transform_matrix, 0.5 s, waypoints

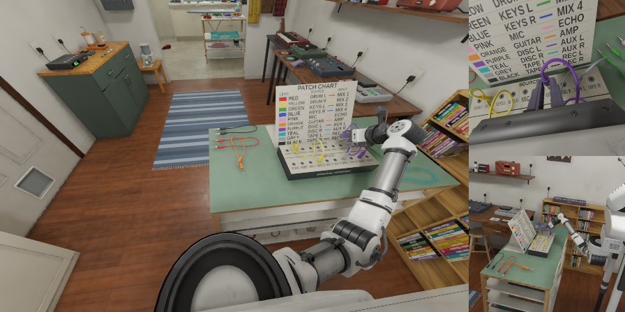R 708 -558 902, 74 1 -67, 1 -100 0, 13. Base. Camera 248 -10 1356, 66 -8 -75, -12 -99 0
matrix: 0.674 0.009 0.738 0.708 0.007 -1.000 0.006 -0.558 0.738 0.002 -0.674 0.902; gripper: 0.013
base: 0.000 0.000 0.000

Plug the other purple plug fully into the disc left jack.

matrix: 0.688 0.009 0.726 0.714 0.005 -1.000 0.008 -0.558 0.726 -0.001 -0.688 0.850; gripper: 0.000
